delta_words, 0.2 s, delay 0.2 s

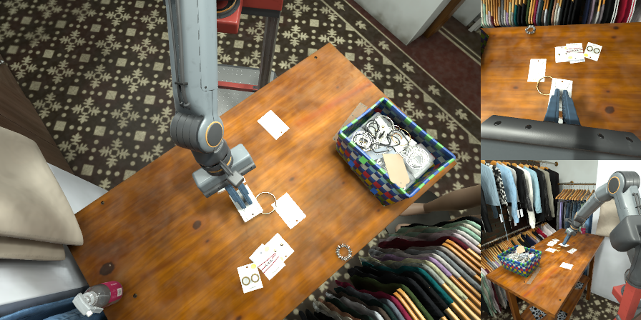R 13 718 125, 33 89 -32, -85 13 -52, 8. Camera 768, 0 95 31, 100 0 0

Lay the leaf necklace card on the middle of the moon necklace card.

R right 23 up 16 away 61 tipnear 1 ccw 2 tipleft 1 close 2
